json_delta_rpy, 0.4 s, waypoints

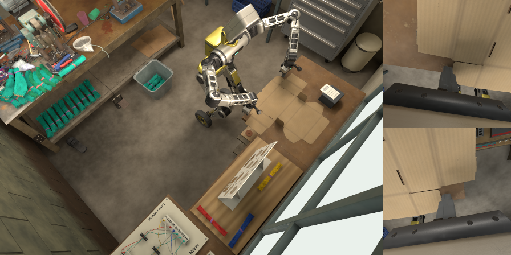R 402 -188 19, 0 0 -100, 8 -100 0, 0. L 394 255 19, 0 0 -100, -5 -100 0, 0. Base. Camera 792 -1040 1697, -33 27 -91, 71 70 -5

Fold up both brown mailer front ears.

{"right": {"position": {"x": -1.8, "y": -2.6, "z": -8.6}, "rotation": {"roll": -0.2, "pitch": 0.3, "yaw": 0.2}}, "left": {"position": {"x": -1.8, "y": 1.5, "z": -9.4}, "rotation": {"roll": 0.0, "pitch": 0.2, "yaw": 0.0}}, "base": {"forward": 0.1, "left": 0.0, "turn_left": 0.0}}
